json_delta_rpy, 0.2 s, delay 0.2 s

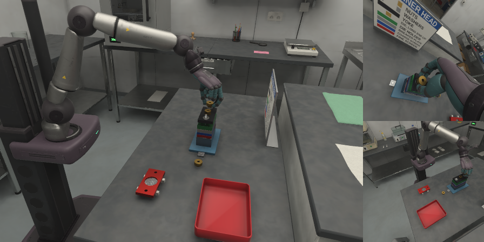R 641 95 151, 0 0 -100, 94 -33 0, 24, tips 16 26 125, 24 64 126, 7 66 126, -10 40 66, -21 39 59. Base. Camera 647 -813 573, -11 87 -49, 99 13 1

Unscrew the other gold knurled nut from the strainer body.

{"arm": {"position": {"x": -0.2, "y": -0.1, "z": -0.4}, "rotation": {"roll": -0.1, "pitch": 0.2, "yaw": 17.5}, "grip": 0.06, "thumb": {"thumb_x": 1.2, "thumb_y": 8.3, "thumb_z": -3.2}, "index": {"index_x": -0.2, "index_y": -4.5, "index_z": -1.6}, "middle": {"middle_x": -0.5, "middle_y": -4.6, "middle_z": -1.6}, "ring": {"ring_x": 0.0, "ring_y": 0.0, "ring_z": -1.0}, "little": {"little_x": 0.5, "little_y": 0.2, "little_z": -1.8}}}
